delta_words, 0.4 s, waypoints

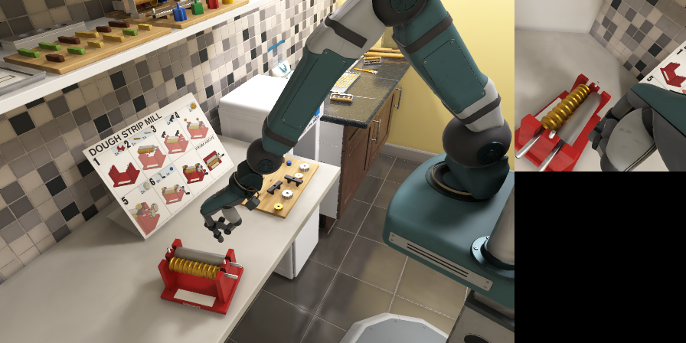R -132 592 556, -2 98 -18, -97 3 23, 0, tips 21 44 80, 17 47 124, 6 44 74. Base. Camera 1585, -5 59 81, 100 8 0

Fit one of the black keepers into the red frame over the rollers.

R right 0 open 57t495450544i498557500m500500500 B500500500
